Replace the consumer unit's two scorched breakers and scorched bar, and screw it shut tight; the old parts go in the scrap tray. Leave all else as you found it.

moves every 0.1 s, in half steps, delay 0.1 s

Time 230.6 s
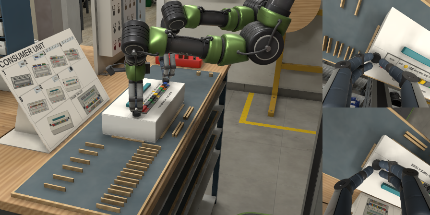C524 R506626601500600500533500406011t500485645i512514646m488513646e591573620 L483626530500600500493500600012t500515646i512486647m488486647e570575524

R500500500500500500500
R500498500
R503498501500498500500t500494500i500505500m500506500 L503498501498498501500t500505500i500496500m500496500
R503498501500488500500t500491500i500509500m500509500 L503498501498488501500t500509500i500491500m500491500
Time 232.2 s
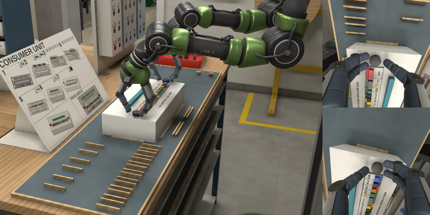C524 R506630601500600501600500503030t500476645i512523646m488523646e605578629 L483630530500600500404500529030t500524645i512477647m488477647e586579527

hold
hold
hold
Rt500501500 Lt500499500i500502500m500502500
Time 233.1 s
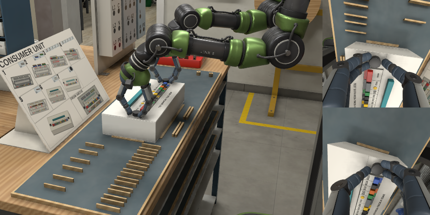C524 R506631601500600500600500508021t500481645i512518647m488519646e606578629 L483631530500600500403500526021t500519645i512482647m488481647e586579527

Rt500500499 Lt500486494i500512495m500513495
R503500501t500502499i500499500m500499500 Lt500477488i500519491m500521491
Rt500513495i500489497m500491497 Lt500481491i500516493m500518493
Rt500522491i500483494m500485494 Li500516494m500518493
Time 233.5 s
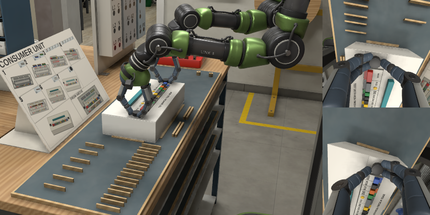C524 R506631601500600500600500508019t500482645i512519647m488518647e606578629 L483631530500600500403500526015t500516644i512485646m488483646e586579527

Rt500521490m500484493 Lt500482492
R503498503500506500500t500521490i500484493 L503496501501506502500t500481491i500516494m500519493
R505498502500516500500t500521490i500483493m500484494 L504496498499518503500
R505498502500530500500t500522489i500482493m500483493 L504496498499536503500t500480490i500517493m500520492
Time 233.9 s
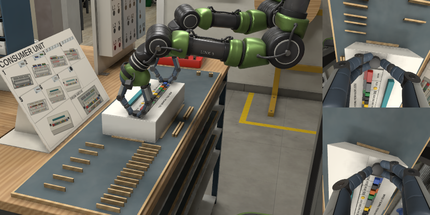C524 R506631601500600500600500506015t500484645i512516646m488517646e606578629 L483631530500600500404500528015t500516644i512485646m488483646e586579527

R505498502500542500500t500525487i500480492m500480492 L504496500500552500500t500478489i500518492m500521491
R506498504502550499500t500528485i500478490m500478490 L503496501500562500500t500475487i500520491m500523490
R505498502502554499500 L504496500500566500500t500473486i500521491m500524490
R505498502500552500500 L504496500501566502500t500474486
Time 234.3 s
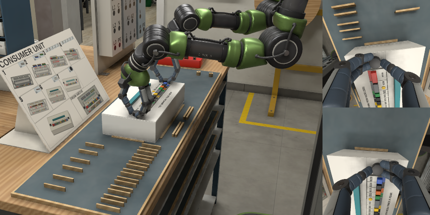C524 R506631601500600500598500481014t500485645i512516646m488516646e605578628 L483631530500600500416500555014t500516644i512486646m488483646e585579527

R505498502501550502500 L504496500501562502500
R505498502501540502500 L504496500500552500500
R505498502500530500500 L504496500500538500500
R505498502500518500500 L504496500500524500500
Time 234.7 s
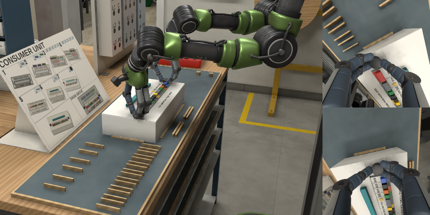C524 R506631601500600500589500455014t500485645i512516646m488516646e602577626 L483631530500600500440500580014t500516644i512486646m488484646e581578526

hold
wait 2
R505496502t500520491i500484494m500484494 Lt500481491i500514494m500517493
Rt500506498i500495499m500495499 L504494498500500500500t500494498i500504499m500505499
R505496502500498500500t500499500i500501500m500501500 L504494498500498500500t500501500i500499500m500499500
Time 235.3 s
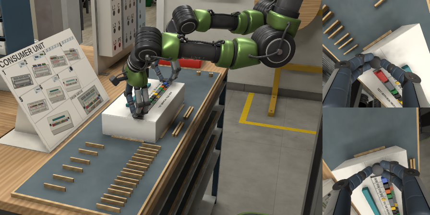C524 R506631601500600500587500451015t500484645i512516646m488517646e602577625 L483631530500600500445500584015t500517644i512486646m488484646e579578525

R505496502500494500500t500498500i500502500m500502500 L504494498500492500500t500502500i500498500m500498500
R503496501500480500500t500497500i500504500m500503500 L504496500500476500500t500502500i500496500m500496500
R503498501500462500500t500497500i500504500m500504500 L503498501500454500500t500503500i500494500m500495500
R503498501500442500500 L503498501500426500500t500504500i500493500
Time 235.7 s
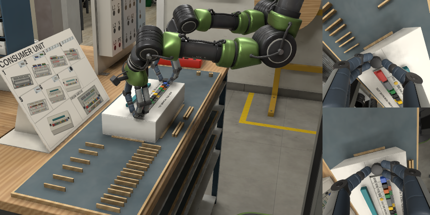C524 R506631601500600500590500457021t500481645i512519646m488519646e602577626 L483631530500600500438500579021t500521645i512484646m488481647e580578525

R503500501500428500500m500501500 L501498502500408500500t500505500
R503500501500430500500t500498500i500502500m500501500 L503500501501412502500t500502500
R500500500499442503500t500498500 L501498502499428503500
R501500502499464503500m500501500 L501500502499456503500
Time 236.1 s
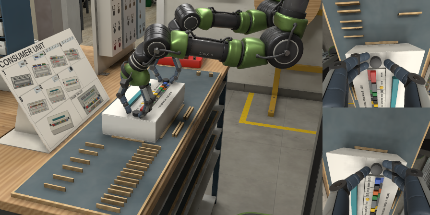C524 R506631601501600501600499496026t500478645i512522646m488522646e605578628 L483631530500600500408500539030t500525645i512478646m488477647e585579527

Rt500498500 L501498502499478503500
Rm500501500
R502498499
hold
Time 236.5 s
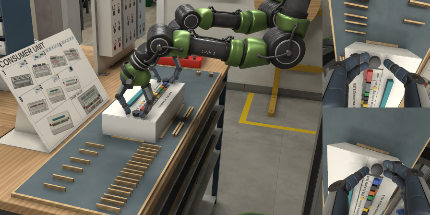C524 R506631601500600500600500507029t500476645i512522646m488523646e606578629 L483631530499600500403499525030t500524645i512478646m488477647e587579527

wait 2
Rt500505500i500495500m500495500 Lt500493501i500504501m500506500
Lt500491501
Lt500496500i500504500
Rt500505500i500495500m500495500 Lt500496500i500506500m500501500
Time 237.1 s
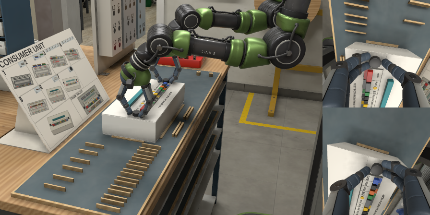C524 R506631601500600500600500507022t500480645i512519646m488519646e606578629 L483631530499600500403499525021t500518646i512480647m488481647e587579527

Rt500502500i500499500m500498500 Lt500494497i500505498m500506498
Rt500511496i500493497m500492497 Lt500482492i500513495m500515494
Rt500521490i500485493m500484493 Lt500474487i500518492m500522491
Rt500528484i500478490m500477490 Lt500480490i500513494m500518493
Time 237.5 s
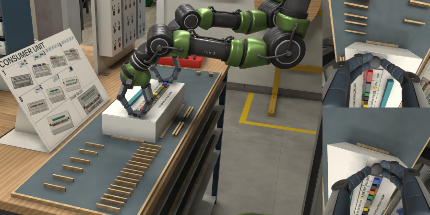C524 R506631601500600500600500507017t500482645i512516646m488517646e606578629 L483631530499600500403499525016t500516645i512485646m488482647e587579527

R503496501500506500500t500527485i500480491m500478490 L503496501500508500500t500481491i500513495
R503496501499514498500i500479491m500477490 L503498501499520498500m500518493
R504496500499526498500 L504498500499536498500
R504496500500538500500 L504498500499550498500t500480490i500514494m500519492
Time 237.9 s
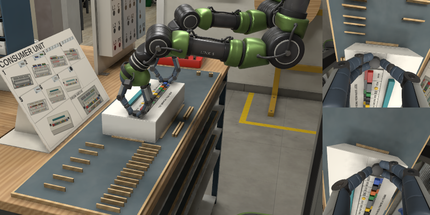C524 R506632601501600500600499502014t500484644i512515645m488517646e606578629 L483631530500600500405500532015t500515644i512485645m488482646e586579527

R504496500500548500500i500480492 L505498502502562499500t500477488i500516493m500521491
R504496500501554502500 L505498502502568499500t500474486i500518492m500523490
R503494501501554502500 L505498502502568499500t500473486i500519492m500524490
R503494501501550502500 L507496501500564500500i500518492m500524489
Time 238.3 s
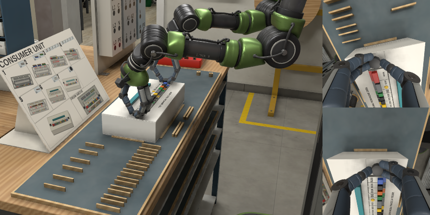C524 R506632601501600500597499474014t500484644i512514645m488517646e604578627 L483631530501600500422501563014t500515644i512486645m488482646e583579526

R503496501500542500500 L506496500500552500500
R503496501500532500500 L506496500500540500500
R503496501500520500500 L506496500500526500500
hold
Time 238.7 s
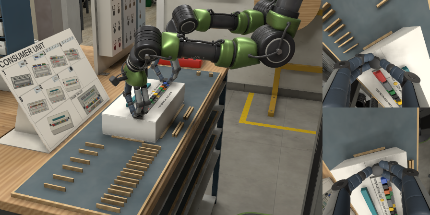C524 R506631601501600500588499453014t500484644i512514645m488517646e602577626 L483631530501600499443501582014t500515644i512487645m488483646e579578525

hold
hold
L503498501500500500500
R502496499501502502500
hold
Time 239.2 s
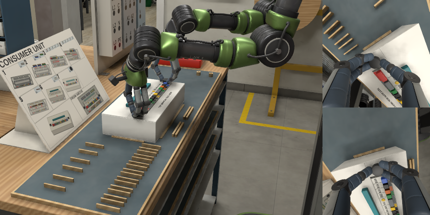C524 R506631601501600500587499451014t500484644i512514645m488517646e601577625 L483631530501600500446501584014t500515644i512487645m488483646e578578525

hold
L503498501500500500500
hold
Rt500525487m500476489
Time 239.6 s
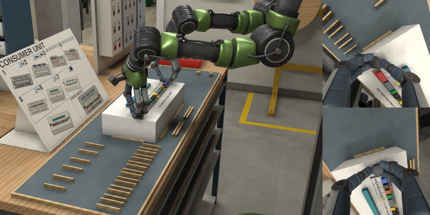C524 R506631601501600500587499451014t500484644i512514645m488517646e601577625 L483631530501600500444501583014t500515644i512487645m488482646e578578525

hold
Rt500524488i500482492m500477490 Lt500475487i500516493
Rt500512495i500491497m500488496 L504498500500504500500t500487495i500508497m500512496
R502494499t500499500i500500501m500500501 L506496498500506500500t500501500i500500501m500500501
Rt500498500i500502500m500502500 Lt500502500i500499500m500498500
R502496499t500498500i500503500m500503500 Lt500502500i500497500m500497500
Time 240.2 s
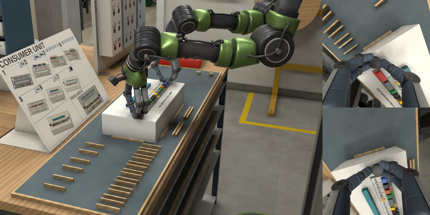C524 R506631601501600500587499451016t500483644i512515646m488518647e601577625 L483631530501600500445501584015t500516645i512486645m488482647e578578525

Rt500497500i500504499m500503499 L504498500t500502499i500496499m500496499
Rt500491500i500510499m500508499 L504498500500502500500t500508500i500489500m500491500
Rt500486501i500518500m500513500 Lt500516500i500484501m500488500
Ri500515500m500511500 Lt500516500
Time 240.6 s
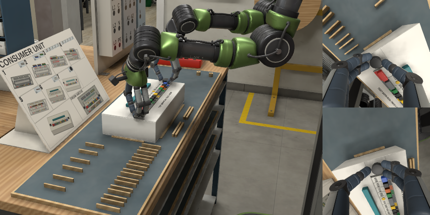C524 R506631601500600500587500451024t500479644i512520646m488522646e601577625 L483631530501600500446501584024t500521644i512482645m488478646e578578525

Rt500492501i500509501 Lt500509501i500491501
Lt500507501m500497500
Li500498500
Rt500499500i500499500 Lt500501500
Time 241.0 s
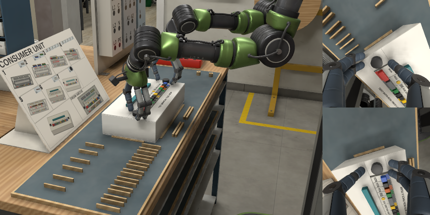C524 R506631601500600500587500450049t500467645i512534646m488532646e601577625 L483631530501600500447501585049t500534645i512468647m488468647e578578525

R503496501 L503496501t500499500
R503494501 L503494501
R503488501 L503486501
R503478501 L503476501
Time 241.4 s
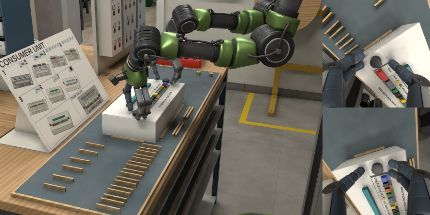C524 R506631601500600500587500450049t500466645i512533647m488533646e601577625 L483631530501600500447501585050t500535645i512467646m488467647e578578525

R504456500 L503456501
R505430502 L504432498
R520410502500508500500 L516410491500496500500
R540402503500520500500 L532400478500490500500
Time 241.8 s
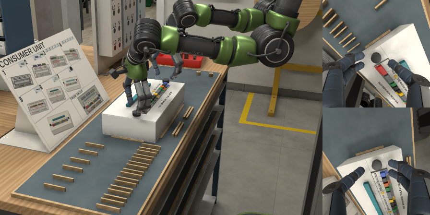C524 R506624601500600500587500450050t500466645i512533647m488533646e601577625 L483624530501600500447501585050t500534645i512467646m488467647e578578525

R561410500500532500500 L549408466500482500500
R574424501500542500500 L561424459500476500500
R570444501501542497500 L558444462500478500500
R555464503501532497500 L545462472500482500500
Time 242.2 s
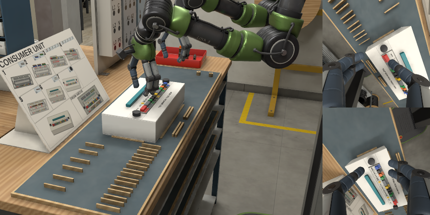C524 R514608601499600500578500437050t500466645i512533647m488533646e604577625 L490608525500600500439500579050t500534645i512467646m488467647e582578524

R533480501501520497500 L526478485
R516492502 L512492493
hold
L503498501499500498500
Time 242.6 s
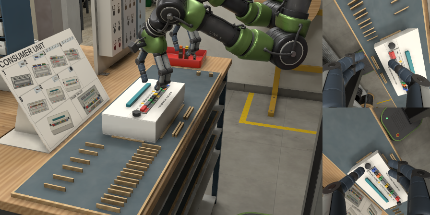C524 R522604601500600500567500426050t500466645i512533647m488533646e606578625 L496604521500600500433500574050t500534645i512467646m488467647e586579525

L503498501
hold
hold
hold
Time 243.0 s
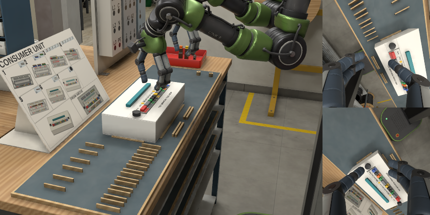C524 R522604601501600500567500426050t500466645i512533647m488533646e605578625 L496604521501600500433501574050t500534645i512467646m488467647e586579524

hold
hold
hold
hold
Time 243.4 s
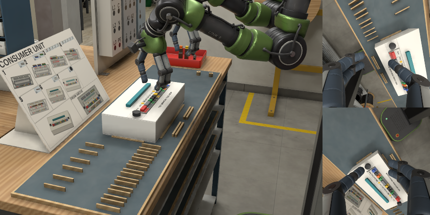C524 R522604601501600500567500426050t500466645i512533647m488533646e605578625 L496604521501600500433501574050t500534645i512467646m488467647e586579524

R503498501
hold
hold
hold
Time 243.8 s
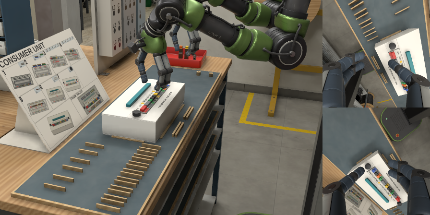C524 R522604601501600500567500426050t500466645i512533647m488533646e605578625 L496604521501600500433501574050t500534645i512467646m488467647e586579524

done
